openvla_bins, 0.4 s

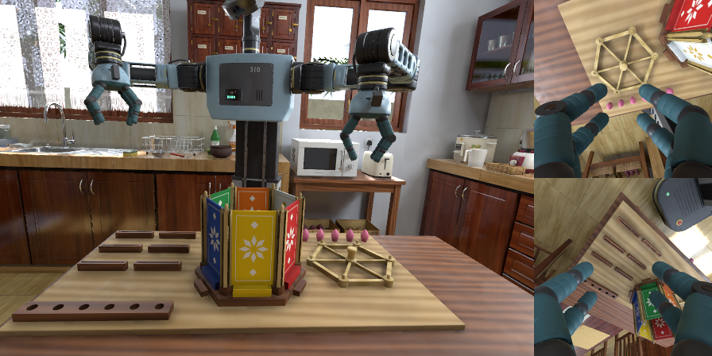R -397 -154 700, 8 99 8, 72 -11 69, 60, tips 19 -38 131, 19 38 131, -19 38 131, -19 -38 131. L 218 -53 597, -4 98 20, -97 -8 21, 32, tips 19 24 131, 19 -24 131, -19 -24 131, -19 24 131. Base. Camera 347, 4 -98 -20

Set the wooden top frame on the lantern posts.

128 128 128 128 128 128 139 128 128 128 128 128 128 128 128 128 128 128 128 128 193 152 126 152 134 74 128 128 128 128 128 128 128 128 128 128 128 128 128 128 128
